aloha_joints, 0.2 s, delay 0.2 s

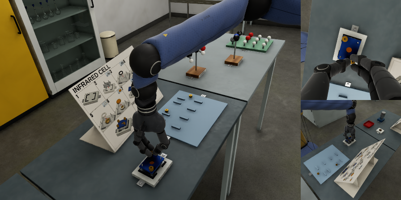R joints 99 -5 -104 66 -80 14 154, 833 228 55, 0 1 -100, 99 12 0, 0, tips 0 -12 176, 15 7 176, -15 11 178. Torso joints 622. Camera 491 718 684, 46 -69 -57, -86 -49 -10
[1.727, -0.091, -1.814, 1.152, -1.389, 0.245, 2.695, 0.00, 0.000, -0.012, 0.176, 0.015, 0.007, 0.176, -0.015, 0.011, 0.178, 0.622]

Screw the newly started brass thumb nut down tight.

[1.821, -0.110, -1.971, 1.200, -1.249, 0.378, 2.432, 0.08, 0.000, -0.018, 0.177, 0.015, 0.017, 0.178, -0.015, 0.016, 0.179, 0.622]
